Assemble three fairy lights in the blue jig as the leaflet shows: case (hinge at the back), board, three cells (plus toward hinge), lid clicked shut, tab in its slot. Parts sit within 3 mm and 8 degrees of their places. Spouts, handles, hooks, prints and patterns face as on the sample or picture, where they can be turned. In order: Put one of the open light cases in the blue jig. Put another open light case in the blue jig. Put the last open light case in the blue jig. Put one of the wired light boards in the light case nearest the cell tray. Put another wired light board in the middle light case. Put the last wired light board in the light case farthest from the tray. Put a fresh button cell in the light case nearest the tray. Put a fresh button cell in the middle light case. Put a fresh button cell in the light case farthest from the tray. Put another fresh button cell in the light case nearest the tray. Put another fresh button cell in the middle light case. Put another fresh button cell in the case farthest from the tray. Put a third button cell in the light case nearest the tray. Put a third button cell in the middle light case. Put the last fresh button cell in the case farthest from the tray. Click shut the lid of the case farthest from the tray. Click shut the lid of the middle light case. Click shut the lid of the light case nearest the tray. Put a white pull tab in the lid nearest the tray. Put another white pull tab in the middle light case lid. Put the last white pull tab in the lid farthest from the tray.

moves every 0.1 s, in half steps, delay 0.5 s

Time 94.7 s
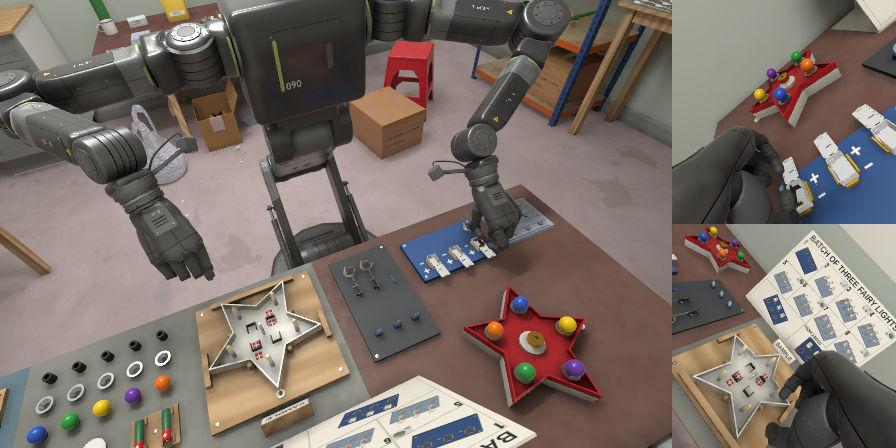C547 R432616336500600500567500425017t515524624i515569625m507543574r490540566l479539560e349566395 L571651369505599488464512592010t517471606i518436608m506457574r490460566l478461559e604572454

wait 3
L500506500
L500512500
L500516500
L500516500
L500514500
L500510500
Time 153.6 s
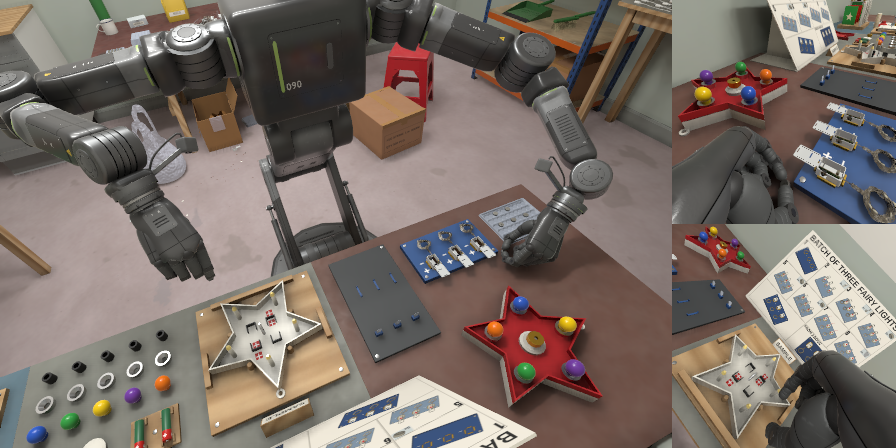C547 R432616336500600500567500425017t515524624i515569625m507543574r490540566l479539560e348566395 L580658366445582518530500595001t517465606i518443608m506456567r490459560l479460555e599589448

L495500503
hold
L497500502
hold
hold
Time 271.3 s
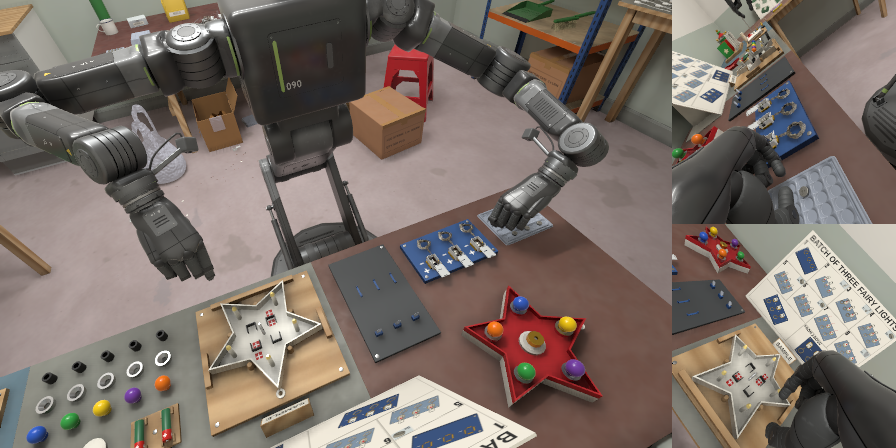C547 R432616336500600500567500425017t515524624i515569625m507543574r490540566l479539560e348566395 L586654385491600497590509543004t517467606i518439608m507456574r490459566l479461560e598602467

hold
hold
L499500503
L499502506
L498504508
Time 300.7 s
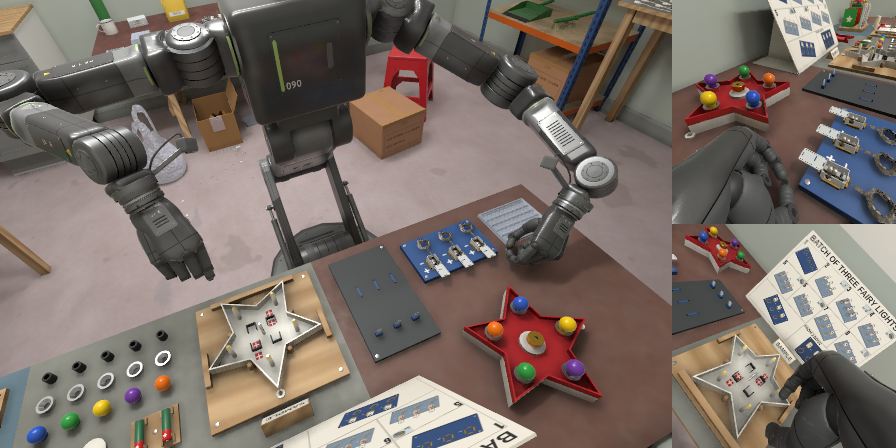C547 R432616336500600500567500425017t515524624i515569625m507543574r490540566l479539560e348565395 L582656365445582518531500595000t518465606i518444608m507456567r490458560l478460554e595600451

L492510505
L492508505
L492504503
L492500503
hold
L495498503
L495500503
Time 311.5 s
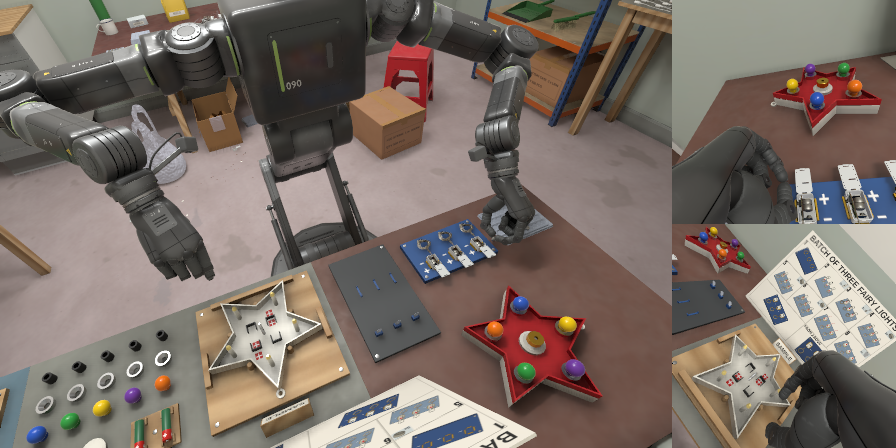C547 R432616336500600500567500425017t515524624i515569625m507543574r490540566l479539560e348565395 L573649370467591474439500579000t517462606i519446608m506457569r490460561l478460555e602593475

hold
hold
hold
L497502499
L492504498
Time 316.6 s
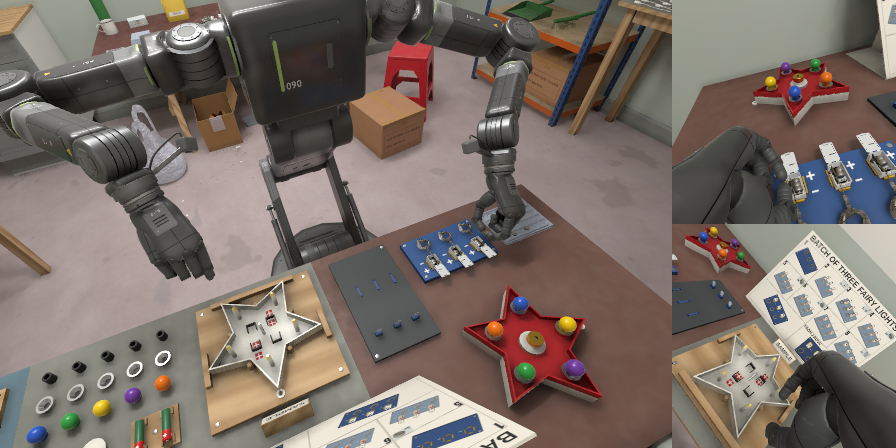C547 R432616336500600500567500425017t515524624i515569625m507543574r490540566l479539560e348566395 L570649374463591479451500587000t517463606i519444608m506457574r490460566l479461559e603590477

L500500500
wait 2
L501494502500502500500t500504500i499496500
L503488501500504500500i499495500
L509486499501512497500
L515488502501520494500
L521494503502528492500
L522502505502534492500
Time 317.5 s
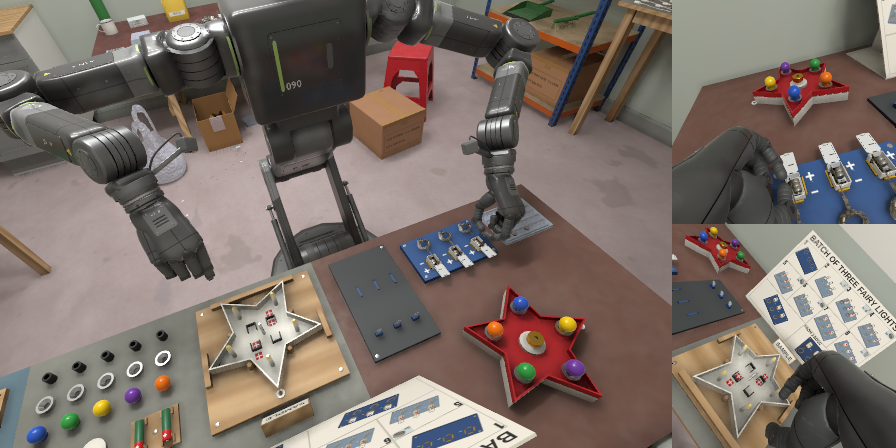C547 R432616336500600500567500425017t515524624i515569625m507543574r490540566l479539560e348566395 L569650373464591479451500587000t517463606i519444608m506457574r490460566l479461559e603590477

L524504504502538492500
L524504504501538490500t500501500
L524502504499538491500
L524502504499538491500
L523504507498538489500
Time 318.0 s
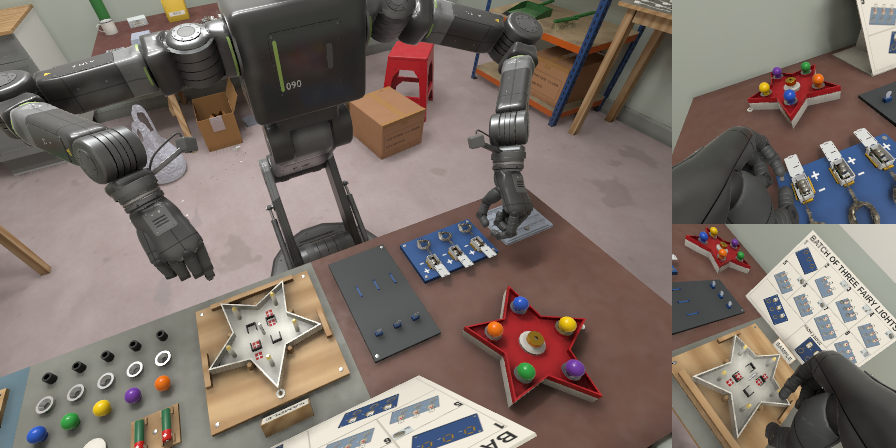C547 R432616336500600500567500425017t515524624i515569625m507543574r490540566l479539560e348566395 L572647374465592485463501593004t517467606i518439608m506457574r490460566l479461559e604587477

L523504507498538489500
L522504505496538490500
L522504505496538490500
L523504507496538490500
L521506508496538490500
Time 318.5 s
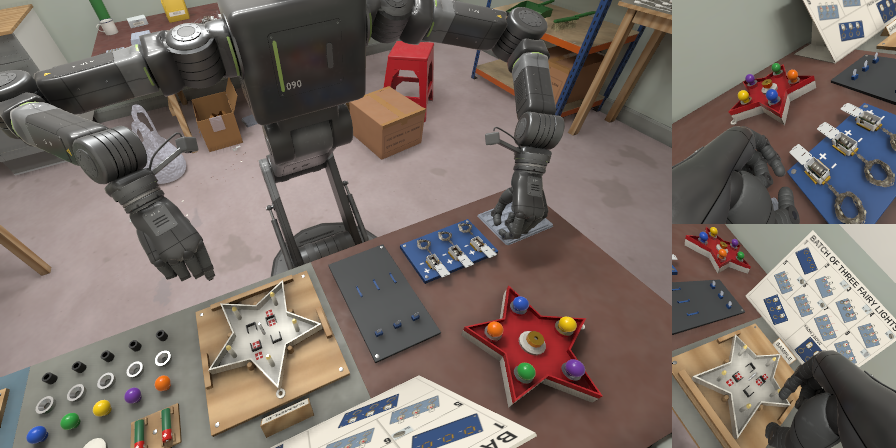C547 R432616336500600500567500425017t515524624i515569625m507543574r490540566l479539560e348566395 L579649376469595497497502600005t517467606i518439608m506457574r490460566l479461559e605584476

L523506507495538492500
L523504507495538492500
L523504507493538493500
L523504507493538493500e498502478
L521504508493538493500
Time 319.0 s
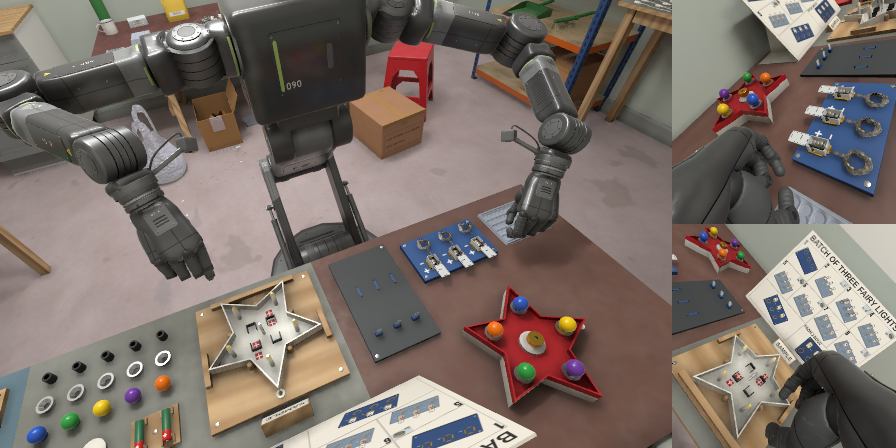C547 R432616336500600500567500425017t515524624i515569625m507543574r490540566l479539560e348566395 L585650377478597504531503595005t517467606i518439608m506457574r490460566l479461559e604586473

L524502508493538493500
L524504508491538494500
L524504508491538494500
L523506507492538495500
L520506506492534495500
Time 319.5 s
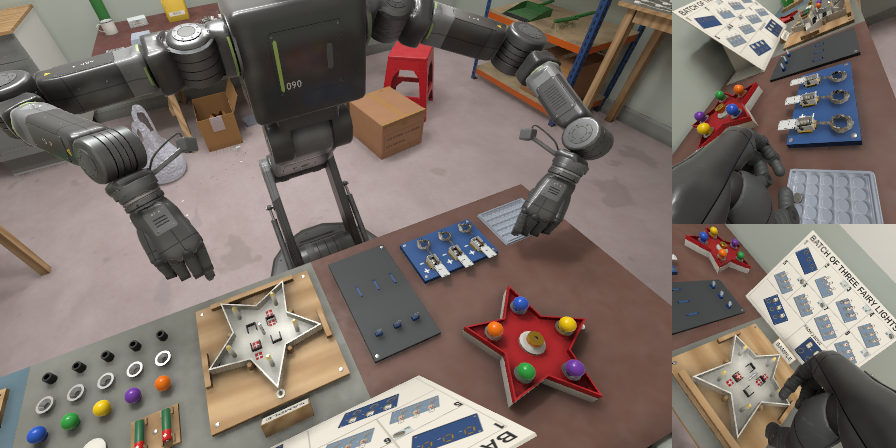C547 R432616336500600500567500425017t515524624i515569625m507543574r490540566l479539560e348566395 L592652379487599505562505578005t517467606i518439608m506457574r490460566l479461559e603589468

L518510505493528497500
L513514506494520499500
L507514503497510499500
L501510502
hold
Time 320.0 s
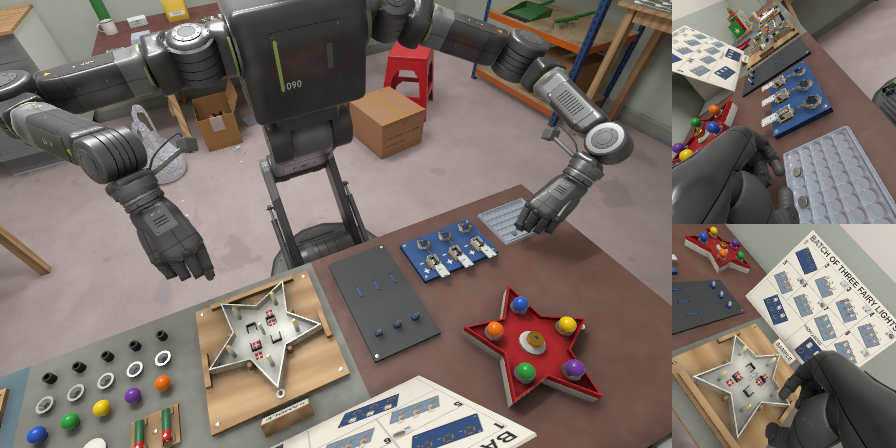C547 R432616336500600500567500425017t515524624i515569625m507543574r490540566l479539560e348566395 L598653381493600501586506552005t517467606i518439608m506457574r490460566l479461559e602591461

L500502500
L500500500
hold
hold
hold
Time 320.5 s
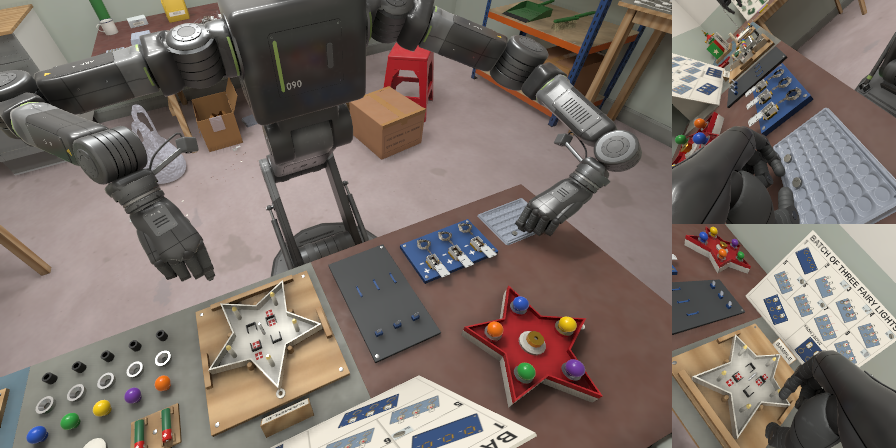C547 R432616336500600500567500425017t515524624i515569625m507543574r490540566l479539560e348566395 L601657382494600497593506537005t517467606i518439608m506457574r490460566l479461559e600592457

hold
hold
L499496503
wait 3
L499500503
L499502506
L498502508
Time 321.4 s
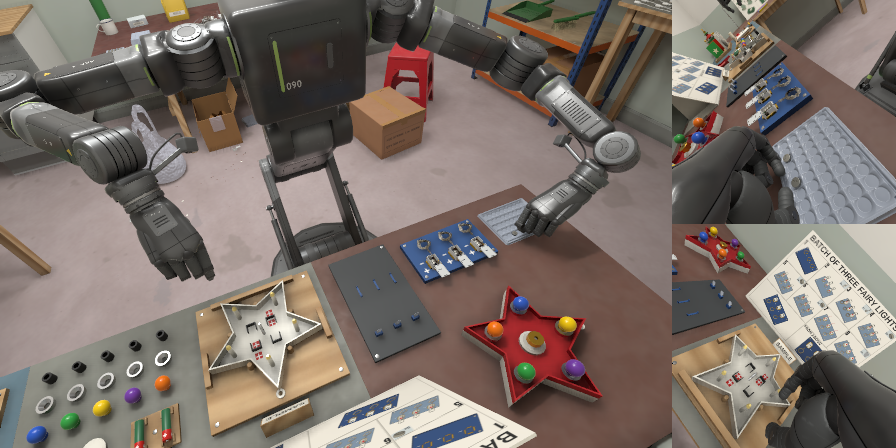C547 R432616336500600500567500425017t515524624i515569625m507543574r490540566l479539560e348566395 L601657382494600498592506538005t517467606i518439608m506457574r490460566l479461559e600593457

L496504509
L498506508
L499508506
L499508503
L499506503
L500504500
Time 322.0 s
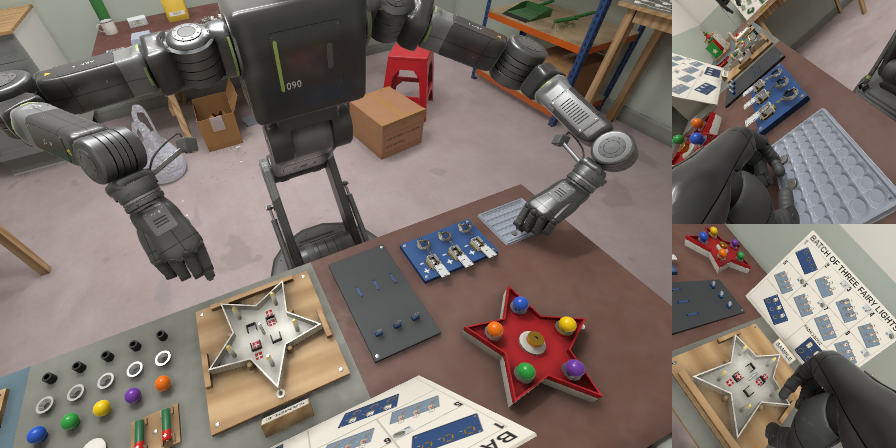C547 R432616336500600500567500425017t515524624i515569625m507543574r490540566l479539560e348566395 L601657383494600497592506538005t517467606i518439608m506457574r490460566l479461559e601593458

L500502500
hold
hold
Li500501500
Lt500496501i500505500
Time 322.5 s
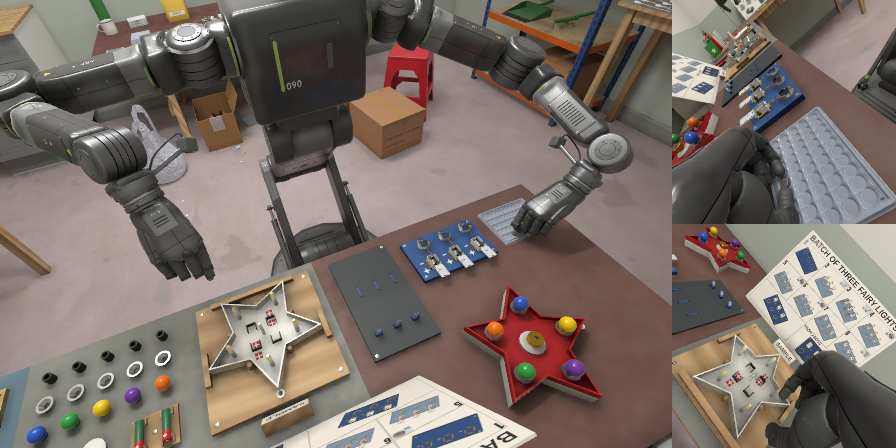C547 R432616336500600500567500425017t515524624i515569625m507543574r490540566l479539560e348566395 L600660384494600498592506538005t517467606i518439608m506457574r490460566l479461559e601593459

hold
Li500505500
Lt500503500i500501499
Lt501500499i501503498m500500499r500500499l500500499
Lm500500497r500500497l500500498
Ll500500497
Lt500499500m500500497r500500497
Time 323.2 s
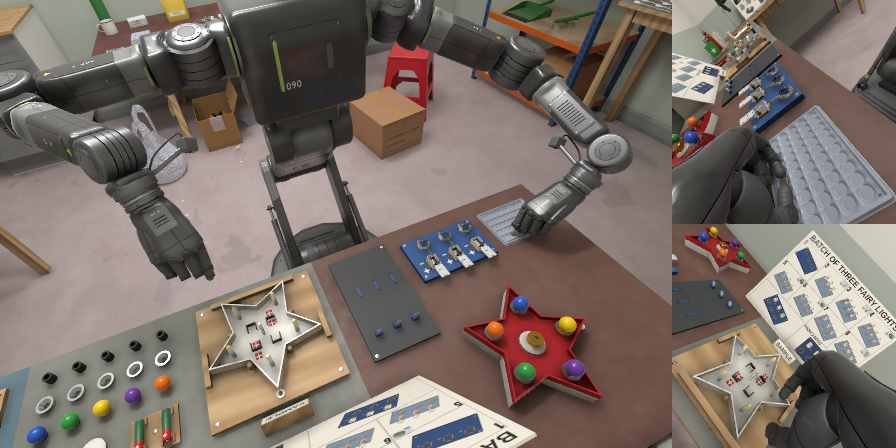C547 R432616336500600500567500425017t515524624i515569625m507543574r490540566l479539560e348566395 L600660384494600498592506538000t517464606i518442608m506457574r490460566l479461559e600594459

L501494502i500503499m500500497r500500497l501499498
L500484500r500499498l501499498
L495476496503494501500
L489476490509488504500t500497499m500499498r500499499l500499499
L485482484513480506500
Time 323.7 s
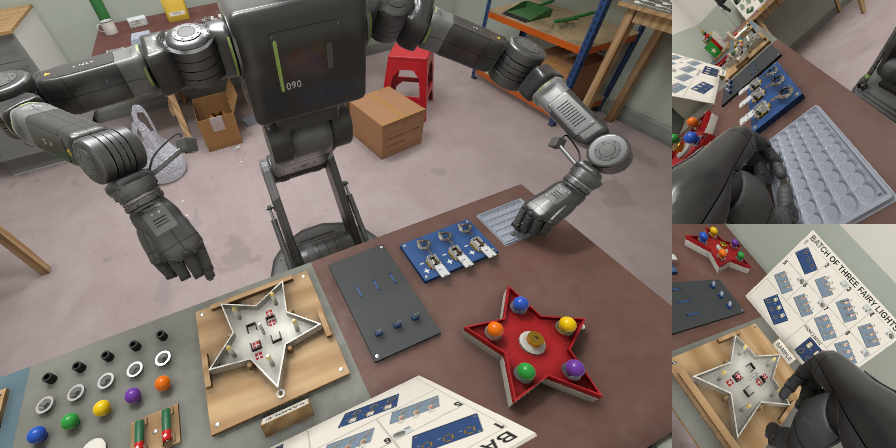C547 R432616336500600500567500425017t515524624i515569625m507543574r490540566l479539560e348566395 L600660384494600498592506538000t518465605i519443608m507457571r490460564l479461557e600594459

L481490477517474508500e498494482
L478494476520470509500
L478496476521470511500
L478498476519470512500
L478498476517468513500
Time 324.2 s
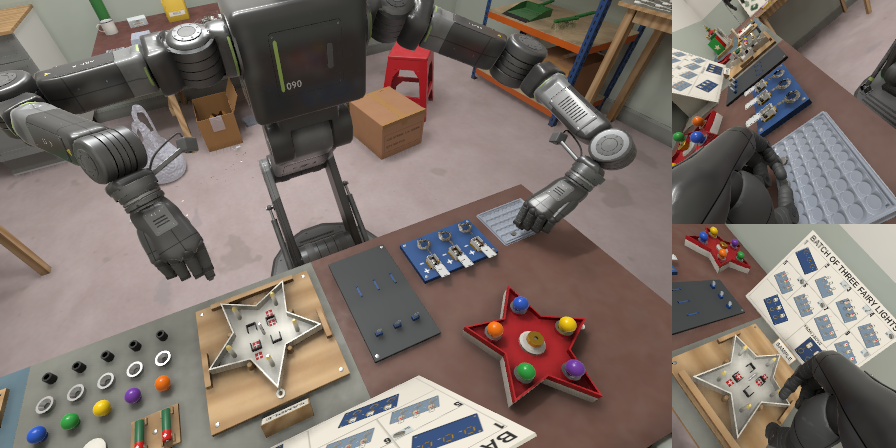C547 R432616336500600500567500425017t515524624i515569625m507543574r490540566l479539560e348566395 L600656383493600500591506542000t518466606i519444608m507457568r490459561l479460555e601592459

L478498476517468513500
L480498475516468514500
L480498475515468516500
L479498478513470518500
L480498480513470518500
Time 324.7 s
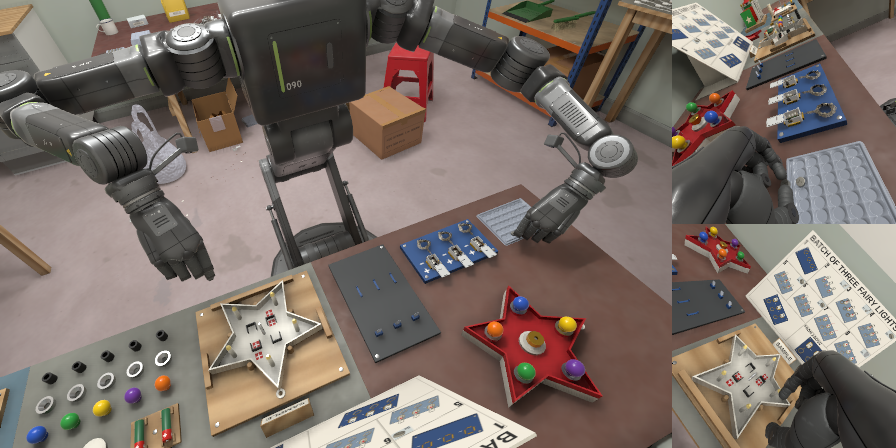C547 R432616336500600500567500425017t515524624i515569625m507543574r490540566l479539560e348566395 L594655377482597515576504565001t518465606i519443608m507456567r490459560l479459555e600592454

L480498480512468519500
L480500480509470518500
L483504485507476515500
L488506489506484510500e498502497
L494508494503490505500
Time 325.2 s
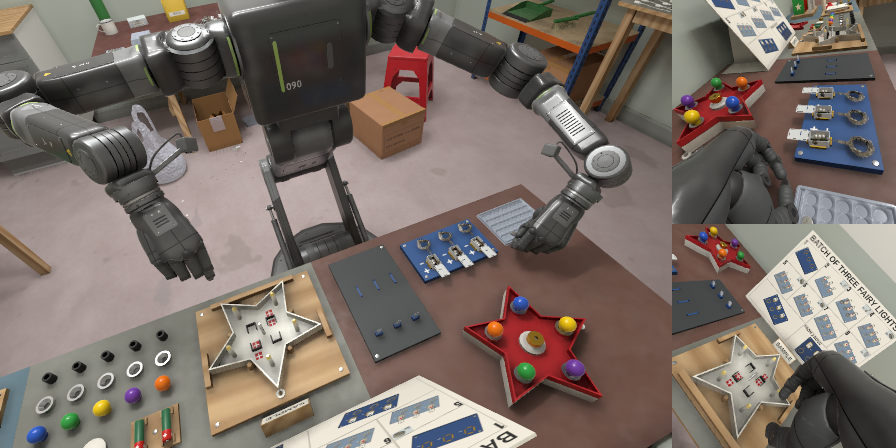C547 R432616336500600500567500425017t515524624i515569625m507543574r490540566l479539560e348566395 L587654371464591521554502584001t518465606i519443608m507456567r490459560l479459555e598594451

hold
L499502503
hold
hold
hold
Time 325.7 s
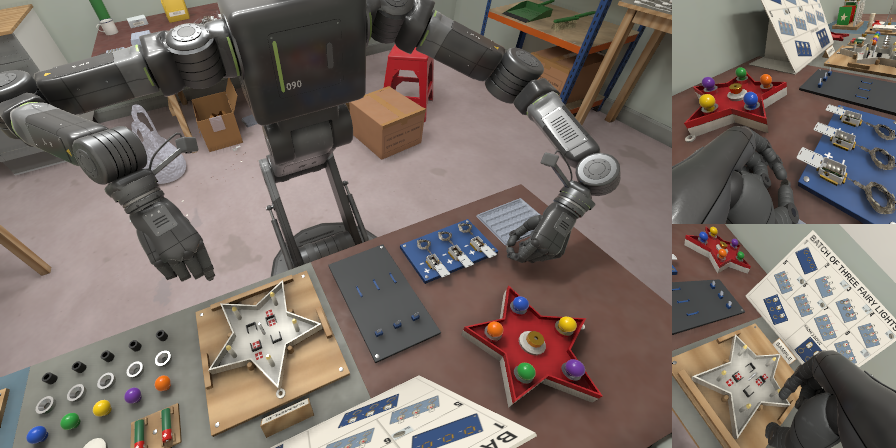C547 R432616336500600500567500425017t515524624i515569625m507543574r490540566l479539560e348566395 L582655366447582518532500595001t518465606i519443608m507456567r490459560l479459555e597597450

L497504502
L495510503
L492512503
L492508503
L490504504
L493500504
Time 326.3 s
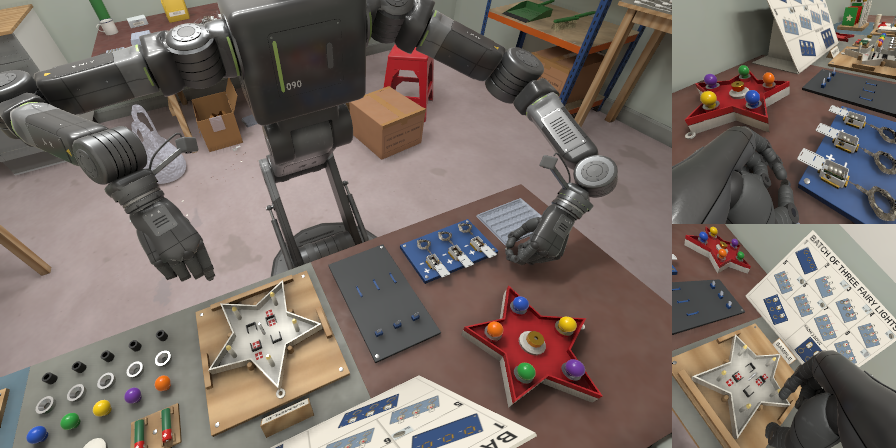C547 R432616336500600500567500425017t515524624i515569625m507543574r490540566l479539560e348566395 L582656366446582518531500595001t518465606i519443608m507456567r490459560l479459555e597597451

L493498504
L495498503
L497500502
L497500502i500502500
L496500500m500500501
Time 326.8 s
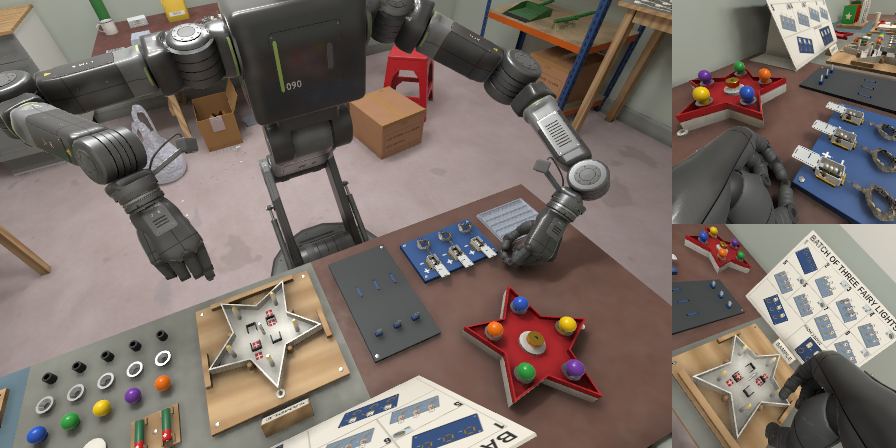C547 R432616336500600500567500425017t515524624i515569625m507543574r490540566l479539560e348566395 L579658366446582518531500595001t518465606i519443608m507456567r490459560l479459555e597598451

L494498502
hold
hold
L498500501
Li501503498
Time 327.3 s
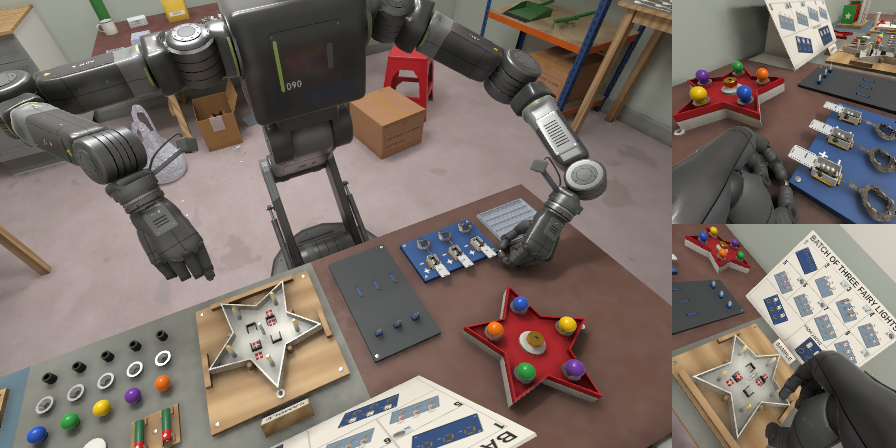C547 R432616336500600500567500425017t515524624i515569625m507543574r490540566l479539560e349566395 L579659367446582518531500595001t517465606i518443608m507456567r490459560l479459555e597598452

L503498501
L508496497
L514496491501502502500t500497498
L516496485501504502500
L519498478500506500500
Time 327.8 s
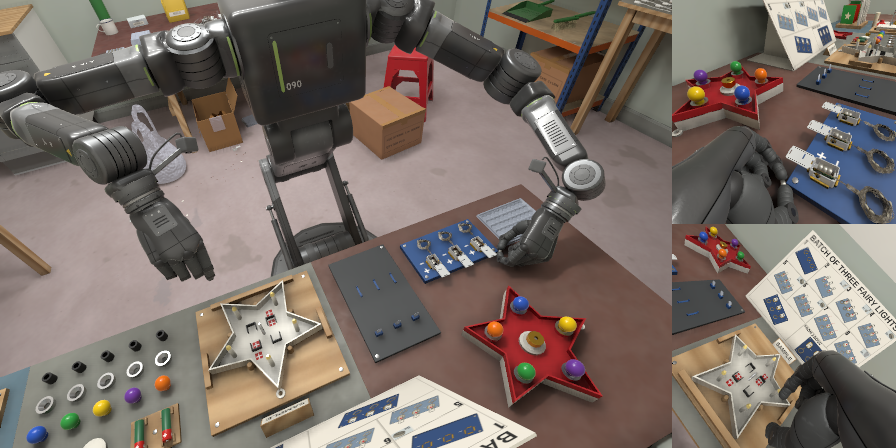C547 R432616336500600500567500425017t515524624i515569625m507543574r490540566l479539560e348566395 L578659367446582518531500595000t517465606i518443609m507456568r490459560l479459555e597598452

L517500475500508500500
L518500472499508503500
L517500475501508502500
L513500483500506500500
L505500492500504500500
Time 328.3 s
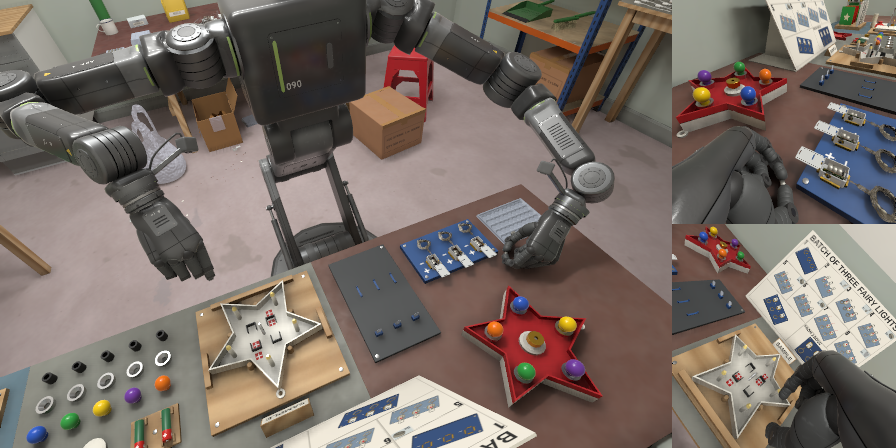C547 R432616336500600500567500425017t515524624i515569625m507543574r490540566l479539560e348566395 L580658365445582519532500595001t517465606i519443608m507456568r490459560l479459555e595598449

L502502499
L502502499
hold
hold
hold
